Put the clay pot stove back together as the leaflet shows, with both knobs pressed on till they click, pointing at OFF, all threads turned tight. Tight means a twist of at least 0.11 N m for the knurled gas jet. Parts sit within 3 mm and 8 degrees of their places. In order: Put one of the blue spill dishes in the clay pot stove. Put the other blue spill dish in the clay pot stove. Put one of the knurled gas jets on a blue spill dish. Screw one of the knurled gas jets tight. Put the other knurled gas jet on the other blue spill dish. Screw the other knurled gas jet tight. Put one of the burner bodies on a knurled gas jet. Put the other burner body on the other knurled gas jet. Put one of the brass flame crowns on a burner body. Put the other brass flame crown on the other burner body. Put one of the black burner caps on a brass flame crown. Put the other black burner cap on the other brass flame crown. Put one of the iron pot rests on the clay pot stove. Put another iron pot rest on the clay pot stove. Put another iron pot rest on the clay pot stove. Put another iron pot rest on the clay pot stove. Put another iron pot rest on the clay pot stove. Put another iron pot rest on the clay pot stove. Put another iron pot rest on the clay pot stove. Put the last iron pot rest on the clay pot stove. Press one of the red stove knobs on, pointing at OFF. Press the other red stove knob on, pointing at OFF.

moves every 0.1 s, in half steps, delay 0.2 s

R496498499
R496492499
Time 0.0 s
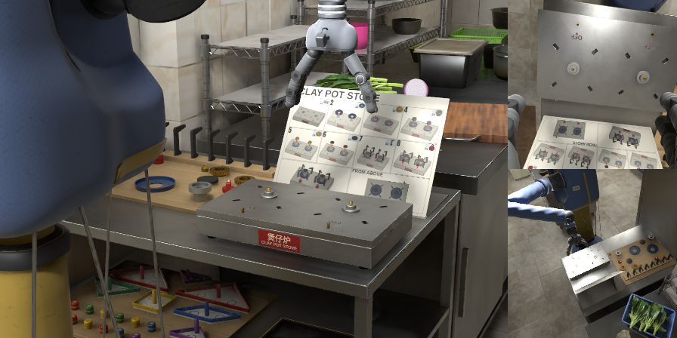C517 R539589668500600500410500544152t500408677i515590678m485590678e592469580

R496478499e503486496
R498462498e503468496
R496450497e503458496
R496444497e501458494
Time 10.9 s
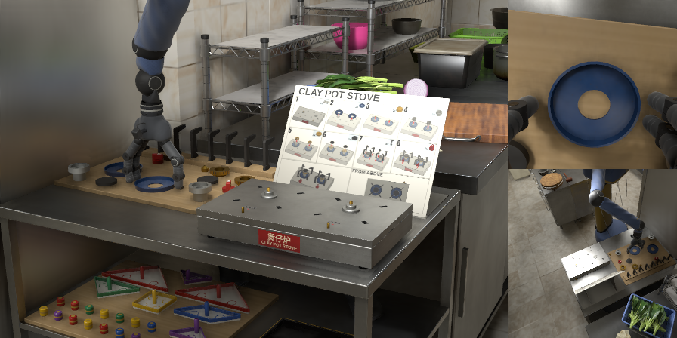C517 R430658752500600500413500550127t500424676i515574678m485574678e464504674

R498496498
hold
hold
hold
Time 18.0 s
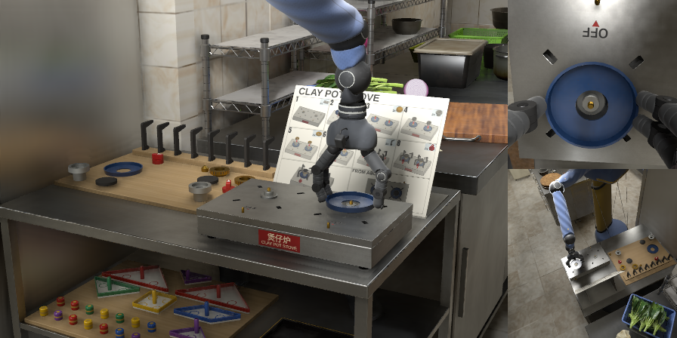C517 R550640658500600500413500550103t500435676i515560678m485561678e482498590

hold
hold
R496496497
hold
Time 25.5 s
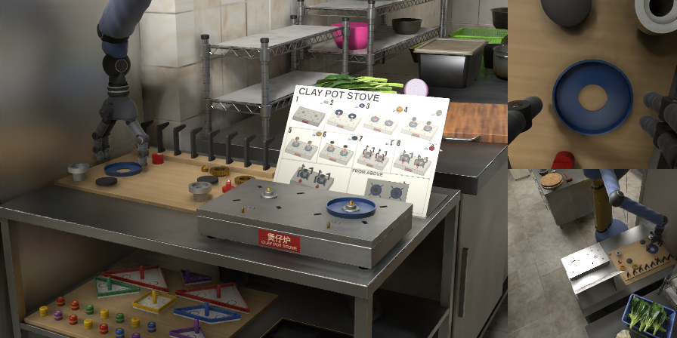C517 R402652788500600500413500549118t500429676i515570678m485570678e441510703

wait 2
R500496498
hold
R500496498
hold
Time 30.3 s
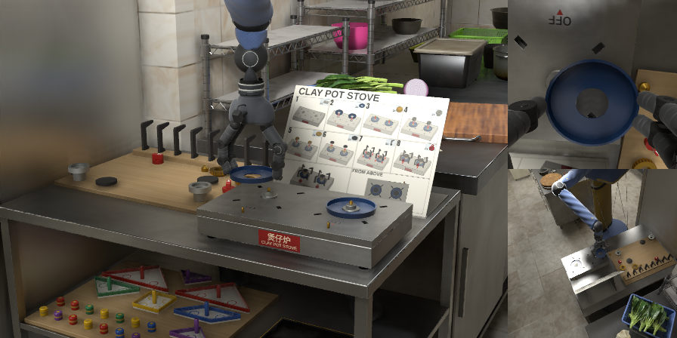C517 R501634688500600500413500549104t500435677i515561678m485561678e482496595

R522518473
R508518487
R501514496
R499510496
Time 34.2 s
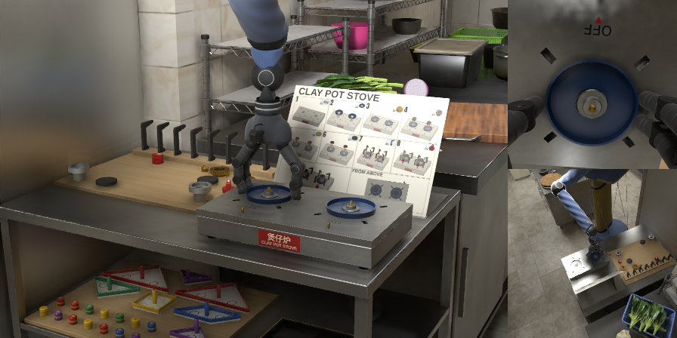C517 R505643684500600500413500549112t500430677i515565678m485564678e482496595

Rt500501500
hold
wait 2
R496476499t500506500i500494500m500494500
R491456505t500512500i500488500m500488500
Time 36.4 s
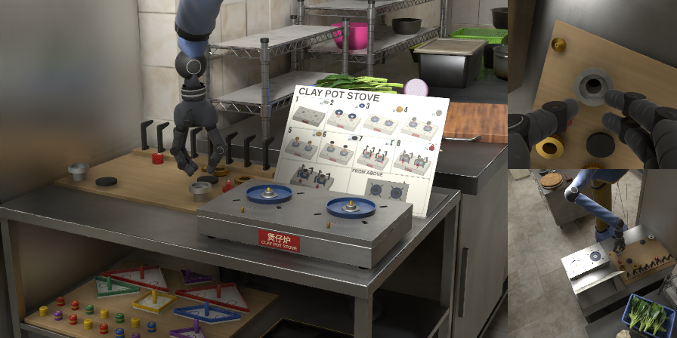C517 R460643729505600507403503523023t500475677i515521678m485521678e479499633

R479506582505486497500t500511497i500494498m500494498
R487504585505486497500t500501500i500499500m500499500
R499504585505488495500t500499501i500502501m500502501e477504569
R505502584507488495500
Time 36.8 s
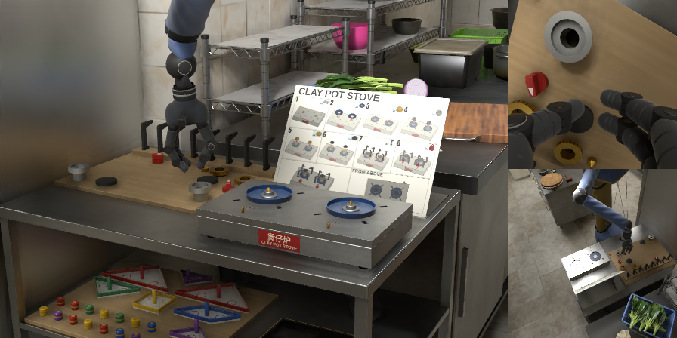C517 R455645750506599511401505512014t500481675i515517677m485517677e475502649

R511500585507490495500
R516502581505490497500
R516504581503490496500
R516506581503492496500e462516573
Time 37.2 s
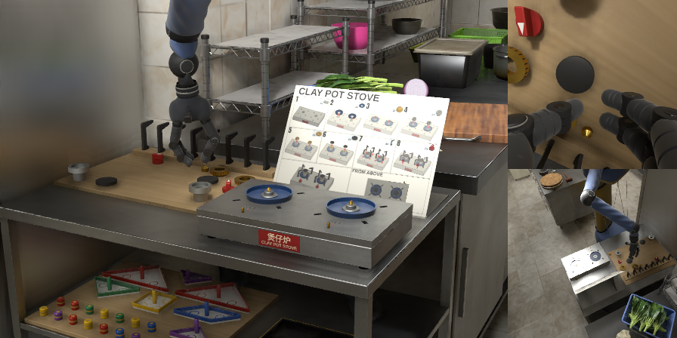C517 R459646768508599514400507504019t500478677i515520678m485520678e469503663

R511508573502494498500e460512573
R509512556500496498500e465518557
R507514535e474524538
R504516515e482520525
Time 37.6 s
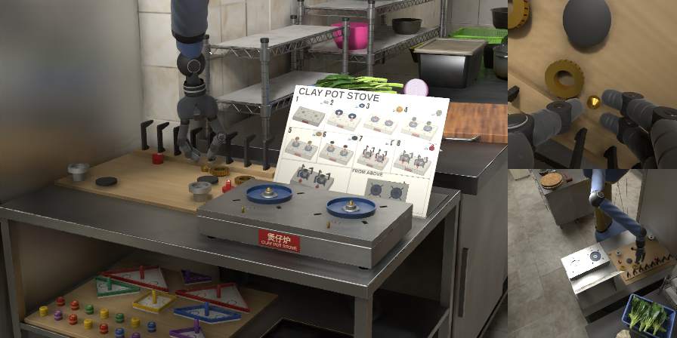C517 R461649782508599514400508500019t500478677i515520678m485520678e462506677

R499506504502500498500
hold
hold
R498496498
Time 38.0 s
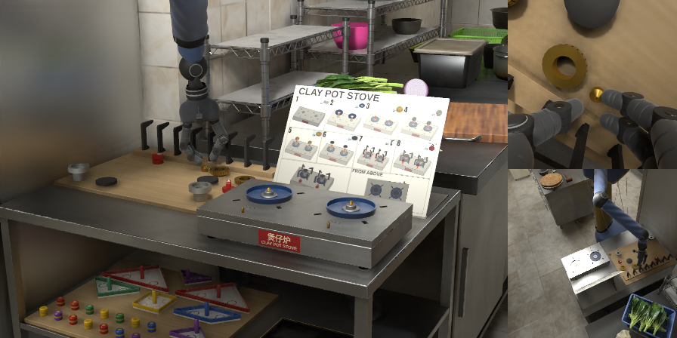C517 R462652785509598515400509500019t500478677i515520678m485520678e460507679

hold
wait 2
R499496496
hold
hold
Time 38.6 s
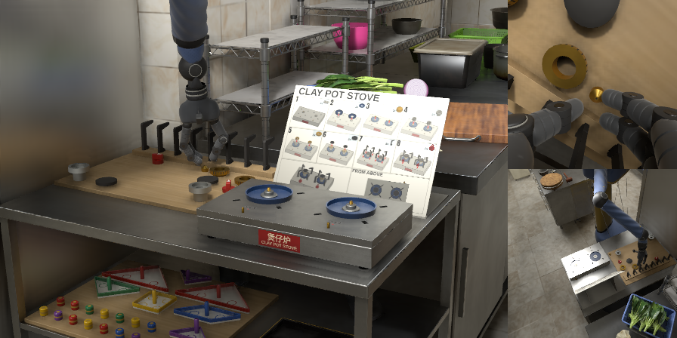C517 R462652784509598515400509500019t500478677i515520678m485520678e460507679

hold
R498498498t500502500i500499500m500499500
R498502498t500507497i500494498m500495498
R498506500t500502500i500498500m500499500
R498506500t500507497i500494498m500494498
R498506498t500499502i500500501m500500501
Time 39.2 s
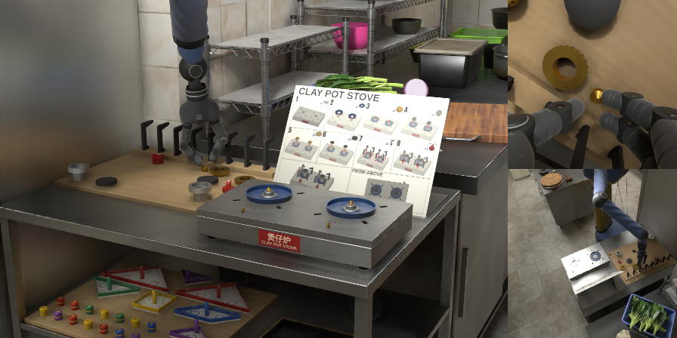C517 R462653785509598515400509500012t500482675i515517677m485517677e460508679

R498506498t500502499i500498499m500498499
R498506498t500496502i500502501m500503501
R498506498t500498501m500501501
R498496498
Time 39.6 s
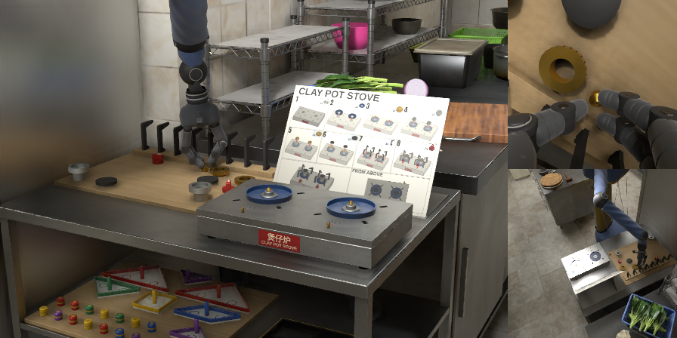C517 R462655785509598515400509500010t500483675i515516677m485516677e459509680

Ri500502502
hold
hold
hold
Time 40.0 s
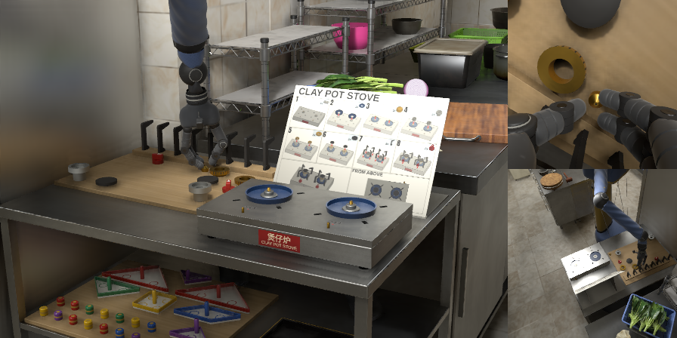C517 R462655785509598515400509500014t500481677i515517678m485517678e459509680

Ri500499499
R498494498t500503500i500495499m500497500
Rt500505500i500494500m500495500
Rt500505500i500495500m500495500
Rt500505500i500501500m500495500
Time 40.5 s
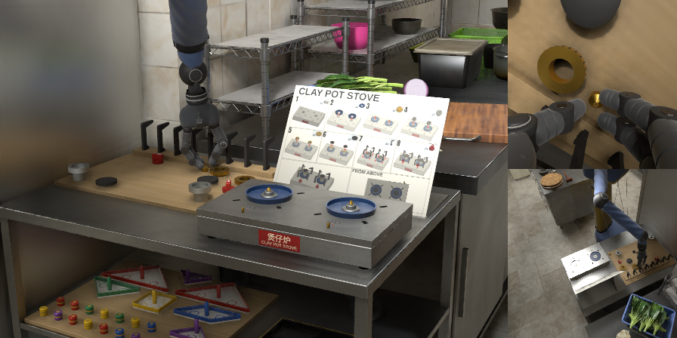C517 R462655785509598515400509500011t500482677i515516678m485516678e460509680

Rt500505500m500495500
Rt500505500i500503500m500495500
R496496497t500501499i500498499m500499499
R486496496t500503498i500493498m500497498
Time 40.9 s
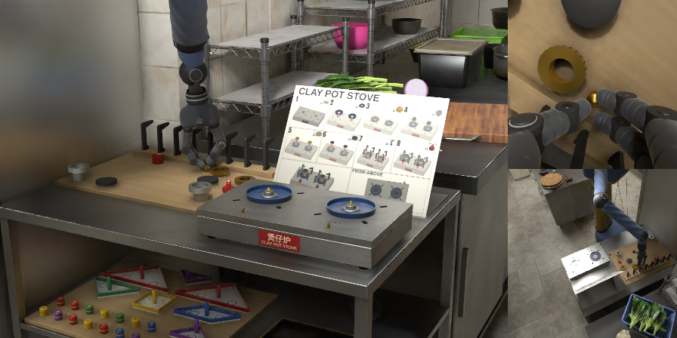C517 R462655785509598515400509500000t500489677i515515678m485509678e460509680

R474496496t500506497i500491498m500495498
R466496497
R464496496t500505498i500496499m500496499
R466498495t500501500i500499500m500499500
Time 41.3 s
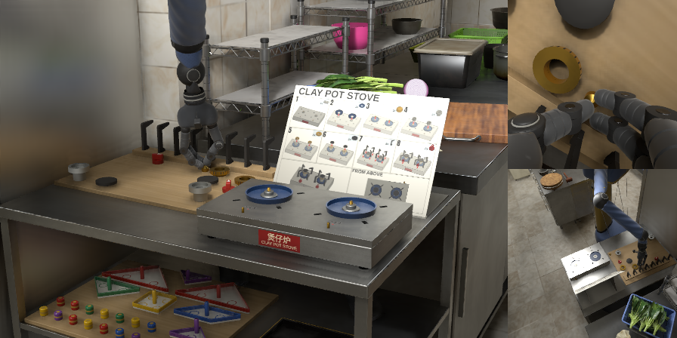C517 R459655784509598515400509500000t500492675i515508676m485506677e460509680

R470496495t500499501i500501501m500501500
R482496497t500497501i500503501m500503501
Rt500492501i500507501m500508501
Rt500489501i500510501m500511501
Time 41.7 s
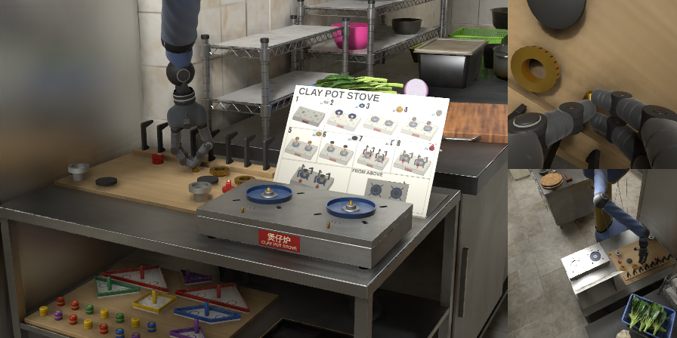C517 R452654784509598515400509500000t500492675i515508677m485507677e459509680

Rt500489501
Rm500506500
Rt500498500
hold
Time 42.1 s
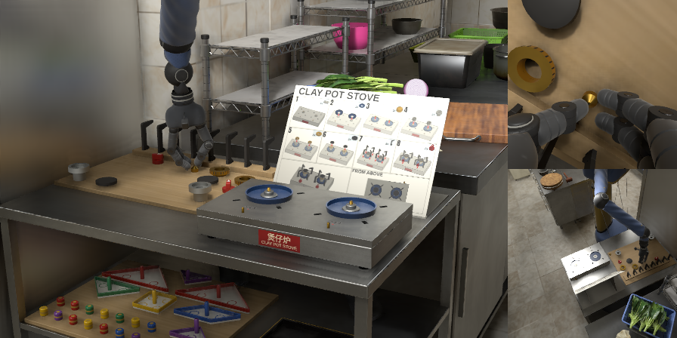C517 R452655784509598515400509500013t500481677i515517678m485517678e459510680

Rt500498500i500503500m500503500
R498492498
R498486498i500502500m500502500
R498480498
R498478498
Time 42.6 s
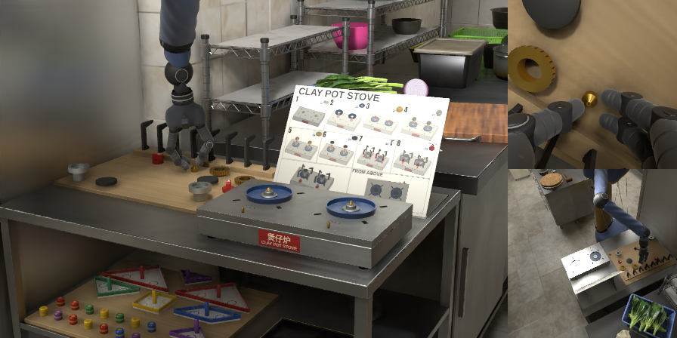C517 R452654784509598515400509500020t500478677i515520678m485520678e460509680

R498478498
R498480498
hold
R496492499
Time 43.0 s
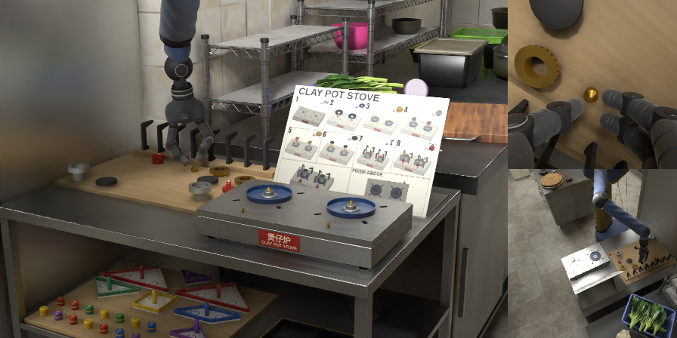C517 R452650784509598515400509500020t500478677i515520678m485521678e461507679

hold
hold
R498478498498500502500t500498500i500503500m500503500
R498458498496500501500e497484508
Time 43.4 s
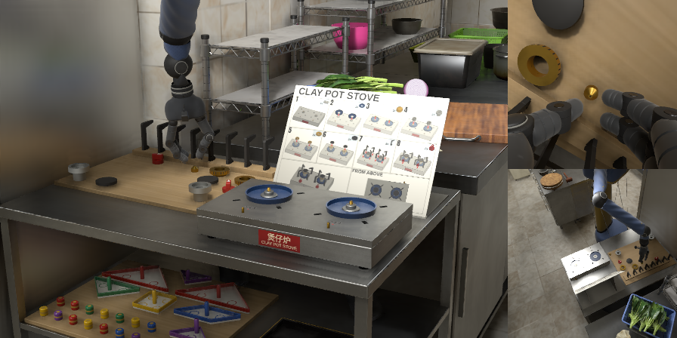C517 R452649784509598515400509500020t500478677i515520678m485521678e461507679

R498454498493500503500t500498500i500502500m500502500e494480513
R493462491489500506500
R487462482482500509500
R484460475480500511500
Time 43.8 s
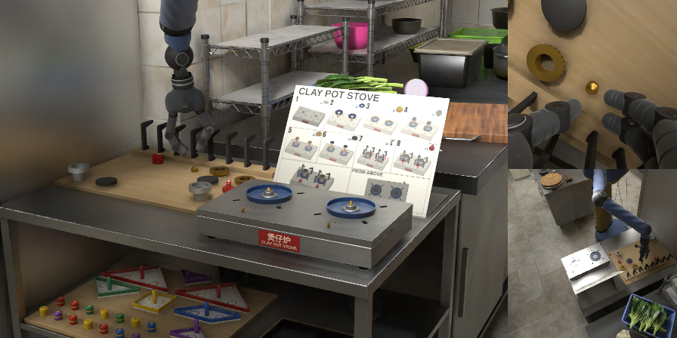C517 R452642783506599510400506500025t500476677i515523678m485523678e461503679

R484466473485500508500
R488476476
R492486487
hold
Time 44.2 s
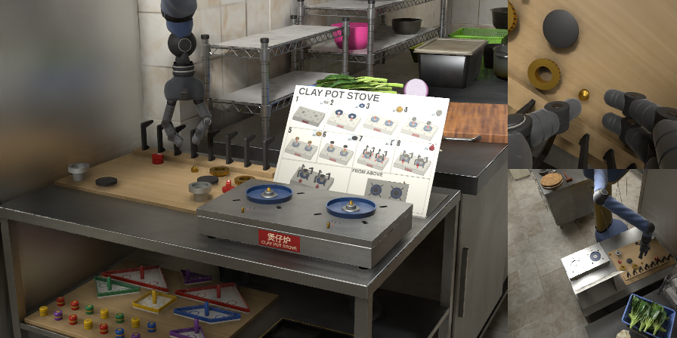C517 R449635778500600501400500499025t500476677i515523678m485523678e460500680

R498496498
hold
R498496498t500499500i500501500
Rt500490504i500510503m500510503
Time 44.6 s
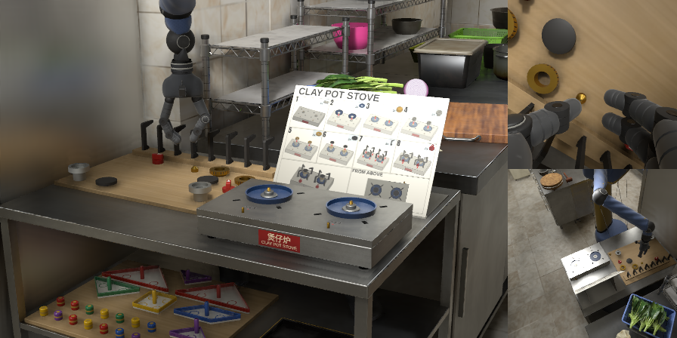C517 R449635777500600500400500499025t500476677i515523678m485523678e460500680

Rt500471507i500528505m500528505
Rt500450504i500550503m500551503
Rt500445497i500552498m500552498
Rt500460494i500537496m500537496
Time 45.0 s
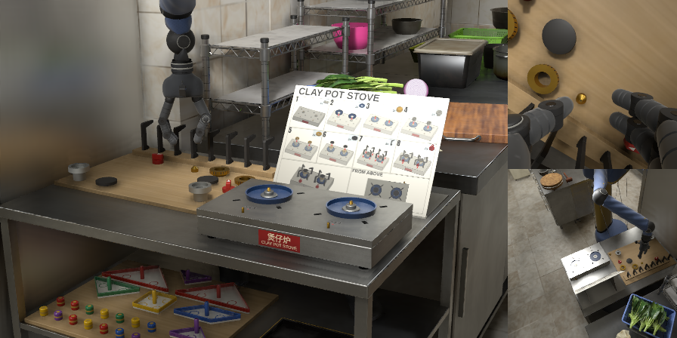C517 R449635777500600500400500499077t500449683i515548684m485548683e460500680

Rt500479494i500523495m500523495
Rt500492497
hold
R498494498t500503499i500497499m500497499
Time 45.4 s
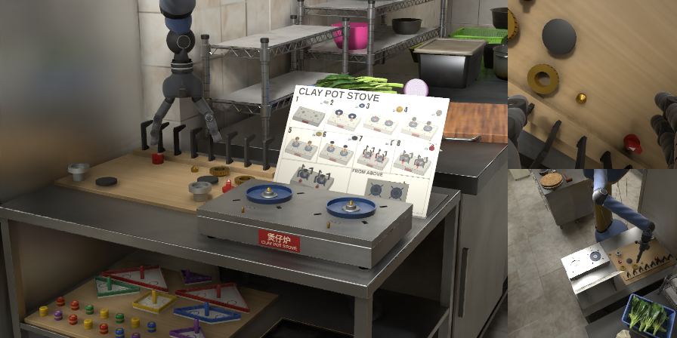C517 R449635777500600500400500499152t500409677i515588679m485589679e460500680

R498478498t500511500i500489500m500489500
R498462500t500512500i500489500m500489500
R496452497t500511500i500489500m500489500
R496450497t500508499i500490499m500489499
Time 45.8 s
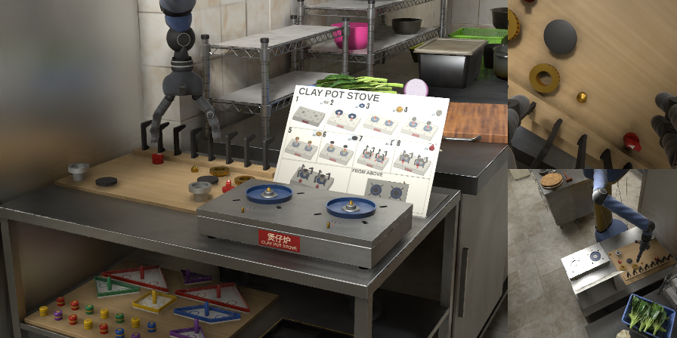C517 R449630777500600500400500499136t500420677i515579679m485579679e461498679

R498448500t500506499i500490499m500489499
R500448500t500505500i500490500m500489500e499480504
R500448500t500506500i500488500m500488500e499478504
R498450500t500507500i500488500m500487500
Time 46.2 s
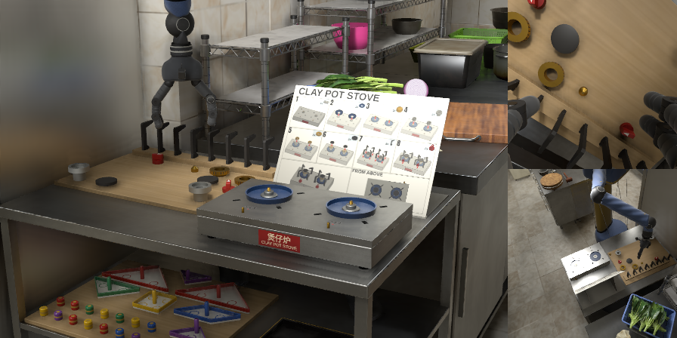C517 R449621778500600501400500499118t500427677i515568678m485567678e462494677

R500452500500498500500t500508500i500488500m500488500
R502456502t500509500i500488500m500488500
R505476507498498500500t500509500i500488497m500488495
R507502509498496500500t500509500i500488493m500488491
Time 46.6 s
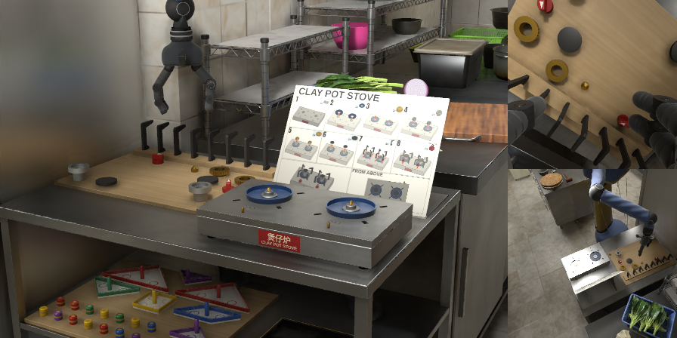C517 R449611778500600501400500498095t500436677i515553678m485553678e463490675

R505528509t500509500i500488487m500487485
R505540507500498500500t500510500i500488485m500488487
R503544505502496500500t500510497i500489489m500489491
R504542503t500512490i500490494m500490496
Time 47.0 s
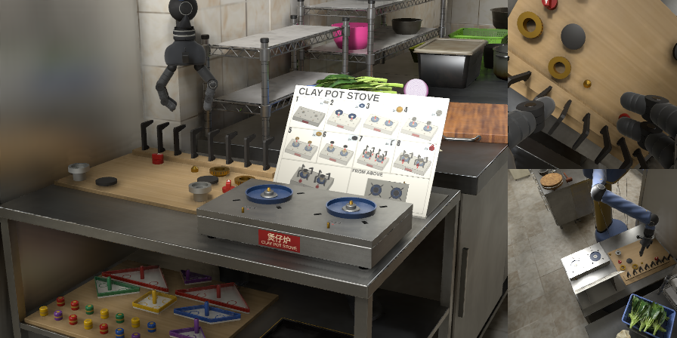C517 R451616780500600499400500496066t500447677i515537666m485535664e461492679

R502540502t500512485i500491498
R502542502500498498500t500512485i500494499m500494499e484520526
R502542502t500510491i500495500m500495500
R501544504502496500500t500508496i500496500
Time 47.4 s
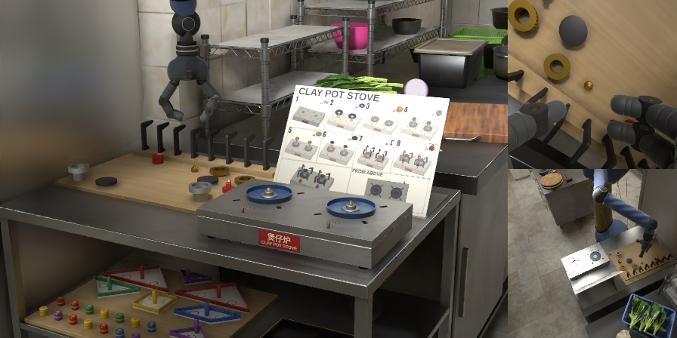C517 R452626782500600500400500494040t500463663i515526660m485526660e459496682

R504544503t500506499
R504542503t500505500
R502542502500498498500t500506500
R502542502t500503500m500499500
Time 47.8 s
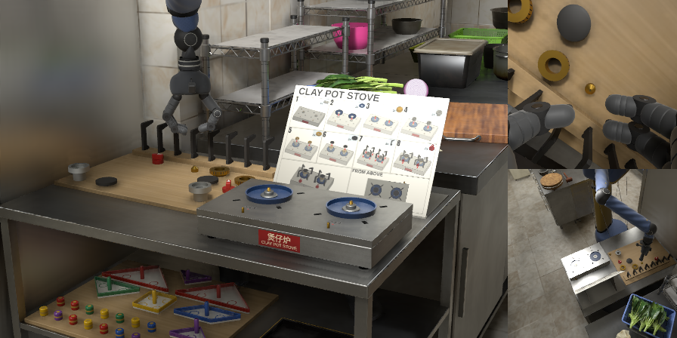C517 R453637783500600500400500492028t500471659i515522660m485522660e457501685

R502542502t500503500m500499500
R502542502502498500500t500501500i500499500
R502542502t500503499i500497499m500498499
R502540502t500501500i500500501m500501500e478526523
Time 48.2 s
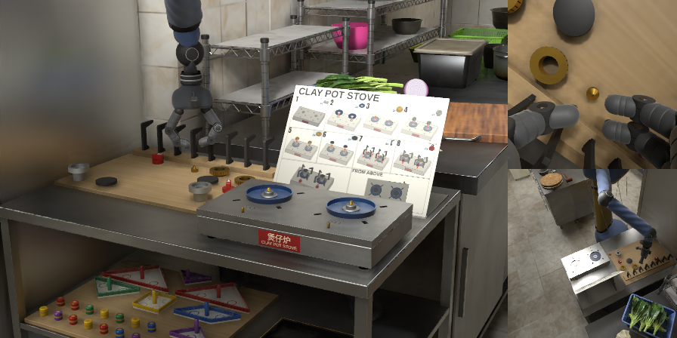C517 R454647784500600500400500491024t500475659i515522660m485521660e454507688

R500534500i500501500m500501500
R498524500
R498514498i500501500
hold
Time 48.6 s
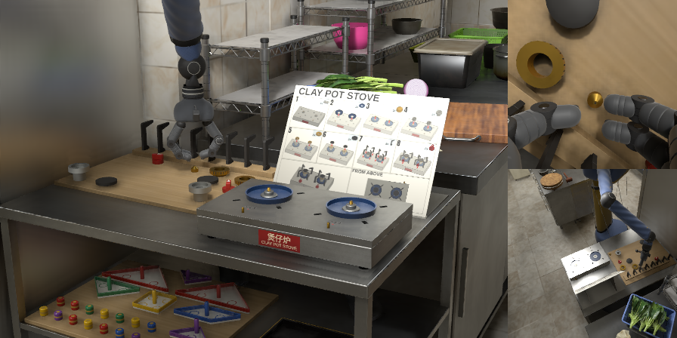C517 R455656785500600500400500490023t500476659i515522660m485522660e451511691

hold
R498494498
hold
hold
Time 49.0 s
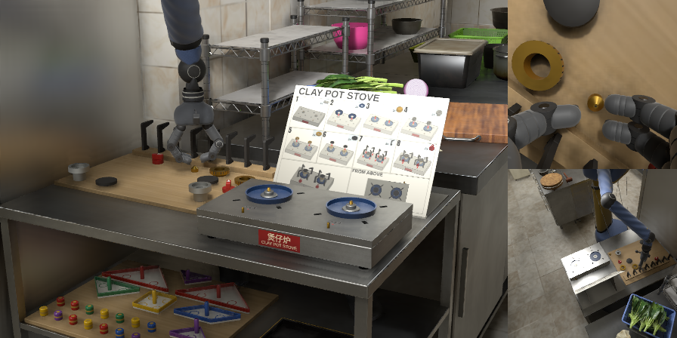C517 R455656785500600500400500490023t500476659i515522660m485522660e451511691

R498498498
R498502498
R496506497
R496506497
R498506498
R498506498
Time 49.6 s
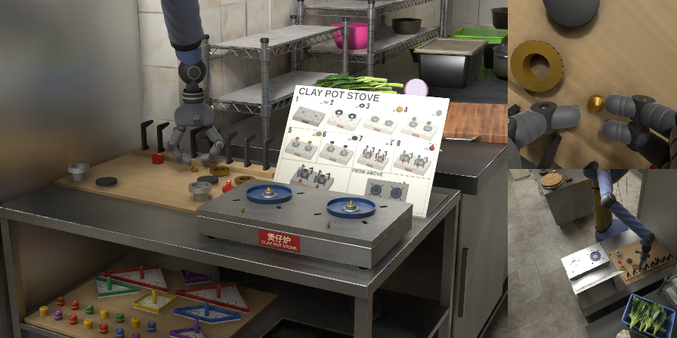C517 R455657785500600500400500490023t500476659i515522660m485522660e451512691

R498506498
R498506498
R498506498
R496506497
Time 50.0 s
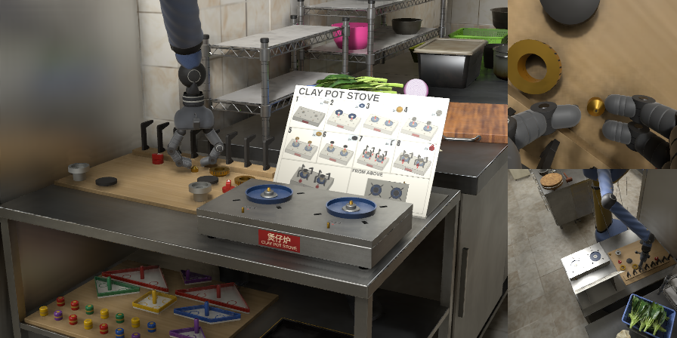C517 R455660785500600500400500490023t500476659i515522660m485522660e450514692

R496506497
R498506498
R498506498
R498506498
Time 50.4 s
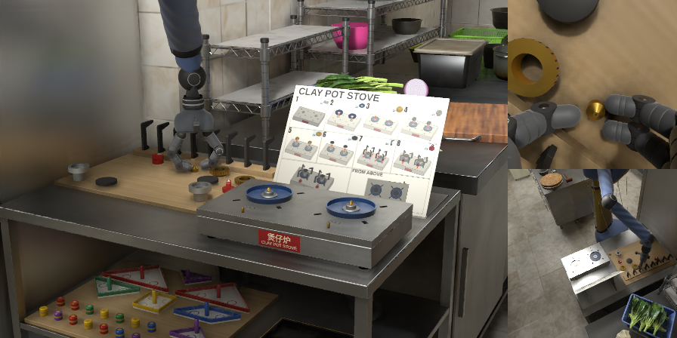C517 R455662785500600500400500490023t500476659i515522660m485522660e449515692

R498502498
R498496498
hold
hold
